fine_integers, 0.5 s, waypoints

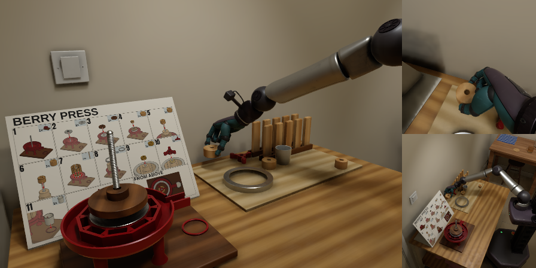R 762 -166 78, 17 47 -86, 94 -34 0, 35, tips 15 11 125, 15 78 125, 6 43 67, -10 40 59, -21 40 54. Base. Camera 187 526 402, 64 -71 -29, -75 -66 -3
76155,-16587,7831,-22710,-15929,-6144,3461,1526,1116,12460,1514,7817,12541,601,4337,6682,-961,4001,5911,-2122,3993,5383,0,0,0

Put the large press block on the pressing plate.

74045,-9897,19060,-21625,-17093,-5783,1971,1616,2375,12357,1625,6552,12347,601,4388,6358,-1057,4171,5589,-2144,4168,5054,-13,-14,0
